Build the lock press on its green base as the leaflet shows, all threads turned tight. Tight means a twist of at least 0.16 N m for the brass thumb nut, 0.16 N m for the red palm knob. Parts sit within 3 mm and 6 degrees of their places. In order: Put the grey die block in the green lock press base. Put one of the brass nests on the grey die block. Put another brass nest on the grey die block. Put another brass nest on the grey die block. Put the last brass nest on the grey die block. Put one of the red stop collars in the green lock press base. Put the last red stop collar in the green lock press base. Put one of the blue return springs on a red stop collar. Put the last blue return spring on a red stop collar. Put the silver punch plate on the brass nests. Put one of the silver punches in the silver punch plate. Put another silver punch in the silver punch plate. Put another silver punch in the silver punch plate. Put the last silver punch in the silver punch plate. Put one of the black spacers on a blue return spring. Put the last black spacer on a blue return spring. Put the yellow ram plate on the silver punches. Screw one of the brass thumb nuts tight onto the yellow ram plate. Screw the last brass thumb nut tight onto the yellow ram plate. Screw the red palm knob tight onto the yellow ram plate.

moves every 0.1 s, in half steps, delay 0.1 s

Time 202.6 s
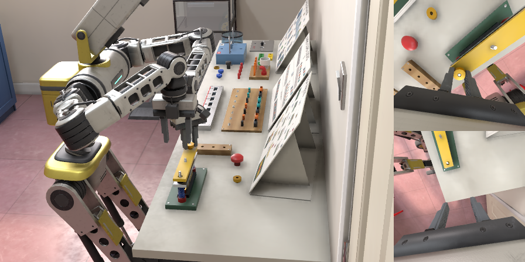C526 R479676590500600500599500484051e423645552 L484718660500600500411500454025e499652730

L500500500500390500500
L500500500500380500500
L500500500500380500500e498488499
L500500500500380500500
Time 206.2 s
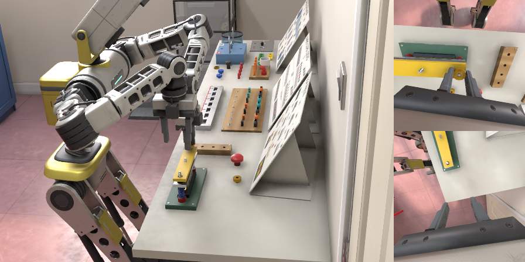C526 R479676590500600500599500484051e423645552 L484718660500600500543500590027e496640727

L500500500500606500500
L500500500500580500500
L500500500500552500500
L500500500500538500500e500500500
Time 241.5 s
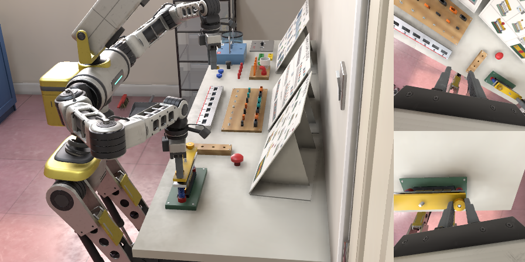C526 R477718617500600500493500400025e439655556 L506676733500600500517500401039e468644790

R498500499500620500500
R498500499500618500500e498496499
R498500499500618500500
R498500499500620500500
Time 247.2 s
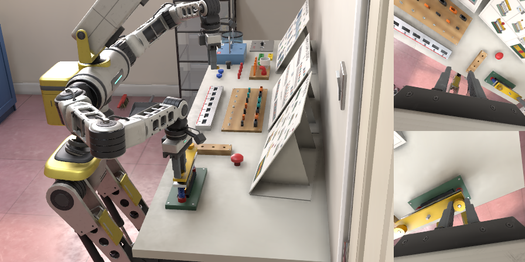C526 R478718617500600500462500408025e439655556 L506676733500600500517500401039e468644790

hold
hold
R499500502500478500517
R499500502500440500500
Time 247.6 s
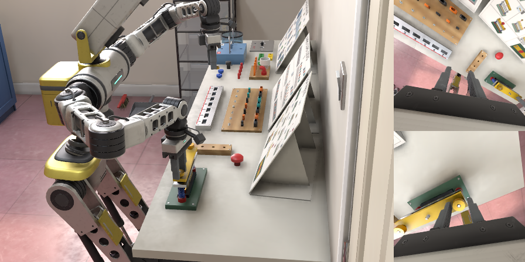C526 R477719616500600500461500408037e439655556 L506676733500600500517500401039e468644790

R500500500500414500500
R501500498500406500500
R500500500500404500500e498494499
R500500500500404500500
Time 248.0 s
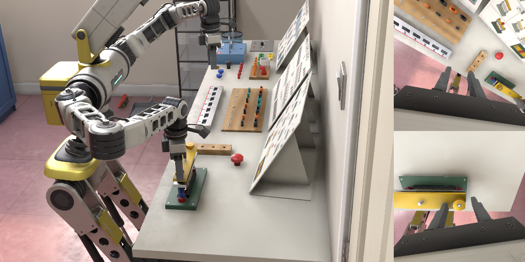C526 R477718617500600500516500401054e439656556 L506676733500600500517500401039e468644790

R500498500500404500500
R500500500502404501500
R500500500502404501500
R500500500500406500500e503496503
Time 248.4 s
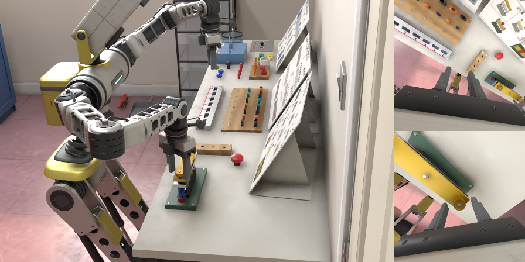C526 R477718617500600501578500437054e438656556 L506676733500600500517500401039e468644790

R502502512500426500500
R505502530500464500500
R507506542
R508514544
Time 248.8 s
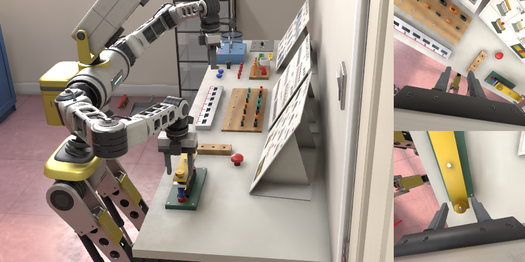C526 R478719620500600501599501484054e441655558 L506676733500600500517500401039e468644790

R505516535
R502512516
R501506503500500500460
R500502500500500500460
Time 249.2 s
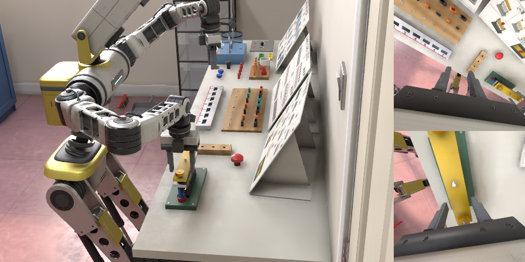C526 R479721627500600500599501483054e448656562 L506676733500600500517500401039e468644790

R500500500500500500460
hold
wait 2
R503500499
R506500500
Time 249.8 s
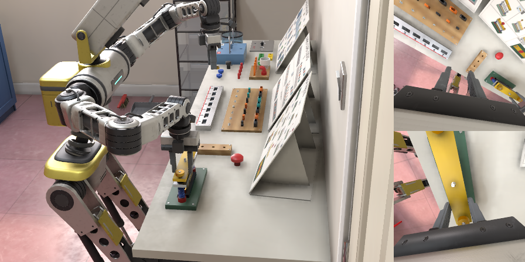C526 R479722626500600500599500483040e448656562 L506676733500600500517500401039e468644790

R507498499
hold
hold
R503498503
R500498506
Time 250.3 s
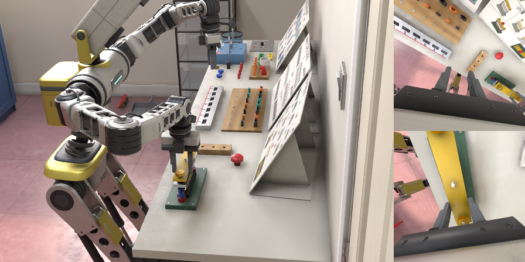C526 R479722626499600500599501483040e448656562 L506676733500600500517500401039e468644790

R499498508
hold
hold
R496498505
R493498501
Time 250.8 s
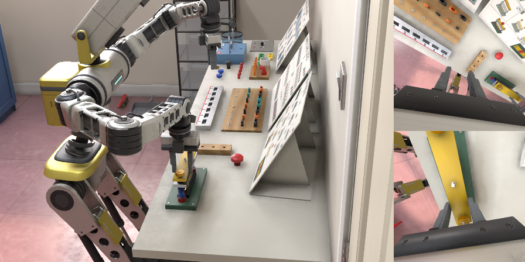C526 R479722627500600500599500483040e449656562 L506676733500600500517500401039e468644790

R491498501
hold
R492498503502500501500
hold
R493498501
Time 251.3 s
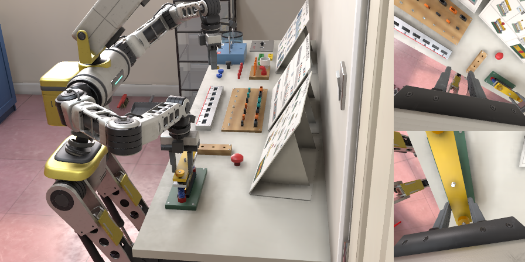C526 R479722627500600500599500483040e448656562 L507676733500600500517500401039e468644790

R494500498
R497500492
hold
hold
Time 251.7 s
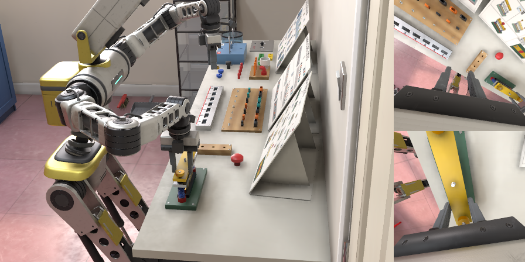C526 R479722626500600501599500483040e448656562 L506676733500600500517500401039e468644790

hold
R499500497
R498500499
R497500501
hold
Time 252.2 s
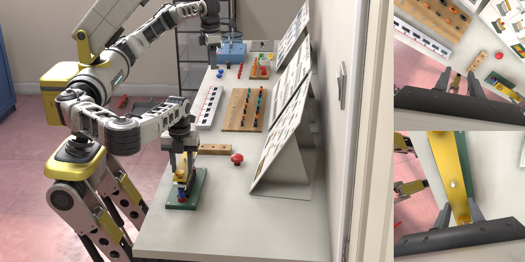C526 R479722626500600501599500483040e448656562 L506676733500600500517500401039e468644790

hold
R498500499497500501514
R499498497
R497488481
R495478464
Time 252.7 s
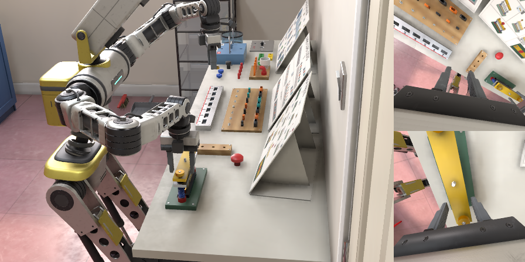C526 R479721626500600500599500484054e448656562 L506676733500600500517500401039e468644790

R492482456
R493494458
R497500475
R499500491
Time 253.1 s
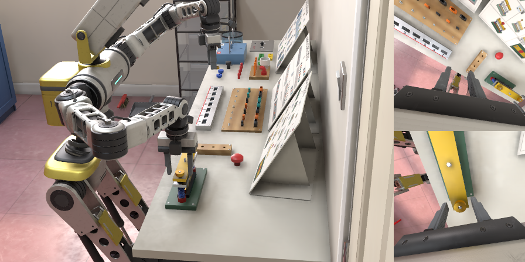C526 R477718617500600500599500483054e440656557 L506676733500600500517500401039e468644790

hold
R500500500500500500483
hold
hold
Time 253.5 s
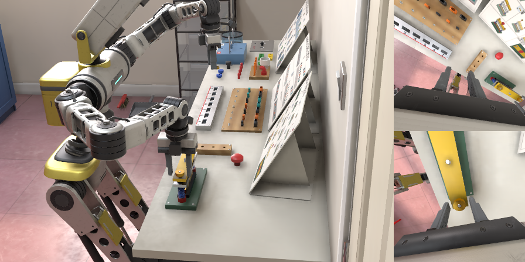C526 R477718617500600500599500484046e439656556 L506676733500600500517500401039e468644790

hold
R500500500500500500463
hold
hold
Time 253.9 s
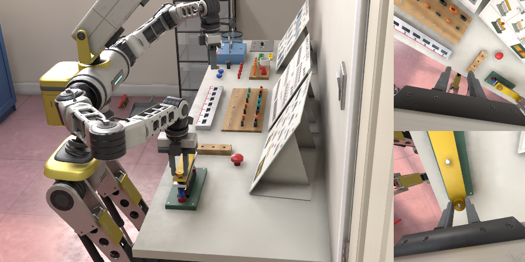C526 R477718617500600500599500484027e439656556 L506676733500600500517500401039e468644790

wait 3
R500500500500524500500e500494500
R500500500500546500500
R500500500500554500500
R500500500500556500500
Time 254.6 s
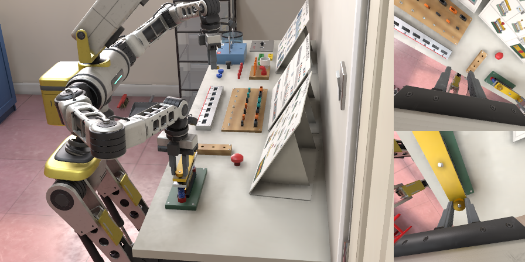C526 R477718617500600500594500467026e439655556 L506676733500600500517500401039e468644790

R500500500500556500500
R500500500500556500500
R500500500500556500500e501494503
R500500500500552500500
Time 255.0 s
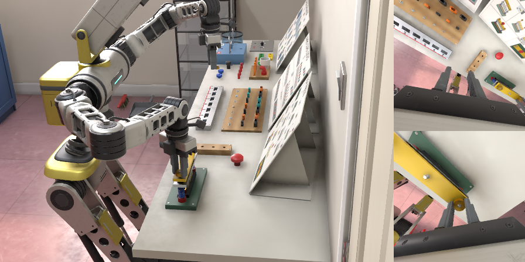C526 R477718617500600500569500428025e439656556 L506676733500600500517500401039e468644790

R498500499500534500500
R498500499500512500500
R498500499500488500500
R500500500500472500500
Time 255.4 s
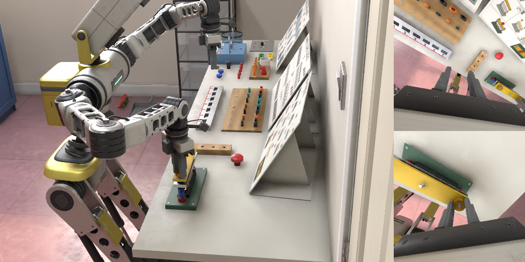C526 R477718617500600500555500417025e439655556 L506676733500600500517500401039e468644790

R500500500500462500500
R500500500500460500500
R500500500500460500500
R500500500500456500500
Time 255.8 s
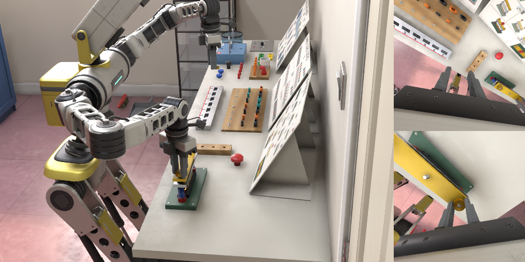C526 R477718617500600500575500434025e439655556 L506676733500600500517500401039e468644790

R500500500500432500500e503496503
R500500500500412500500
R500500500500438500500
R500500500500476500500
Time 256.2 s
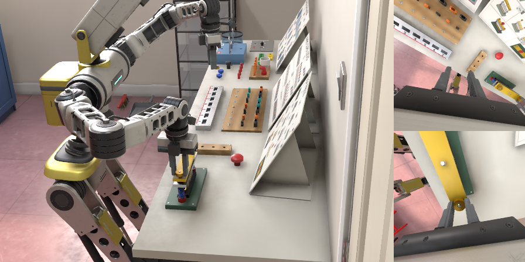C526 R477718617500600500598500479025e439655556 L506676733500600500517500401039e468644790

hold
hold
R500500500500502500512
hold
